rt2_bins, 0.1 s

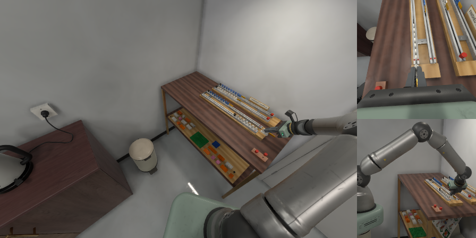R 599 -233 908, 36 50 -79, 81 -59 0, 4. Base. Camera 8 171 1544, 63 18 -75, 27 -96 0

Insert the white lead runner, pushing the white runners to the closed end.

0 128 128 121 128 128 126 255 128 128 128
